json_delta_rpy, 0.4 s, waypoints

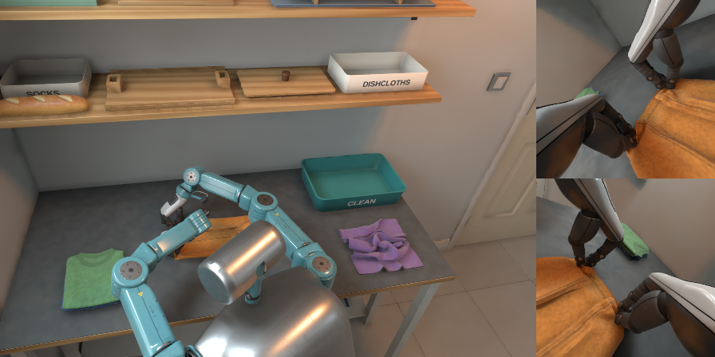R 715 -87 817, -5 1 -100, 25 97 0, 0, tips 15 39 124, 22 50 126, 3 46 123. L 614 -21 817, 4 -4 -100, -77 -64 0, 0, tips 14 -37 124, 21 -47 125, 4 -48 125. Base. Camera -237 417 1950, 53 -55 -64, -68 -73 7

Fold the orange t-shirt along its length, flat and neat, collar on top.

{"right": {"position": {"x": -0.6, "y": -0.5, "z": 22.7}, "rotation": {"roll": 0.0, "pitch": 0.0, "yaw": 0.1}, "thumb": {"thumb_x": 4.8, "thumb_y": 33.7, "thumb_z": -17.5}, "index": {"index_x": -4.2, "index_y": -25.0, "index_z": -13.1}, "middle": {"middle_x": 2.1, "middle_y": -7.3, "middle_z": -4.2}}, "left": {"position": {"x": -1.6, "y": -2.3, "z": 23.0}, "rotation": {"roll": -0.2, "pitch": 0.6, "yaw": -0.1}, "thumb": {"thumb_x": 5.0, "thumb_y": -34.0, "thumb_z": -16.9}, "index": {"index_x": -3.0, "index_y": 22.0, "index_z": -12.0}, "middle": {"middle_x": 1.1, "middle_y": 12.9, "middle_z": -6.9}}, "base": {"forward": 0.0, "left": -0.1, "turn_left": 0.0}}
